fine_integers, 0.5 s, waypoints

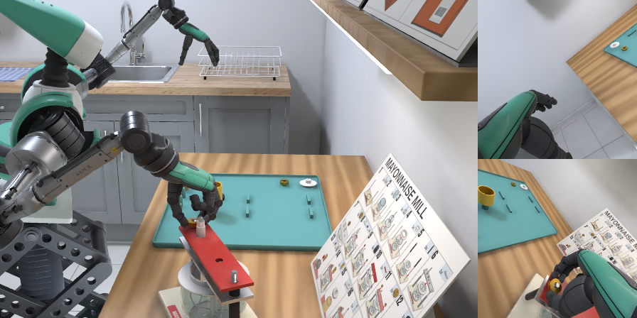R 301 -528 167, 1 0 -100, 99 17 1, 21, tips 17 30 123, 23 65 124, 6 66 123, -10 40 63, -21 39 57. L 528 396 294, 0 1 -100, -94 34 0, 96, tips 15 12 123, 21 -106 124, 4 -106 125, -13 -107 122, -28 -104 102. Base. Camera 106 -1458 640, 28 90 -35, 96 -29 0
30121,-52850,16702,20193,23975,98,2094,1720,2954,12256,2280,6530,12407,616,6565,12345,-962,3985,6286,-2093,3922,5703,52794,39564,29366,-18025,25713,98,9600,1508,1203,12308,2107,-10567,12423,401,-10620,12530,-1251,-10690,12154,-2811,-10438,10221,0,0,0

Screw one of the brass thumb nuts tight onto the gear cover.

30305,-52905,16725,9646,29820,93,3565,1463,2139,12412,2392,7174,12523,612,7182,12513,-956,3976,6616,-2089,3923,5894,52901,39451,29308,-18028,25682,87,9600,1508,1203,12308,2107,-10567,12423,401,-10620,12530,-1251,-10691,12154,-2811,-10438,10221,5,5,3
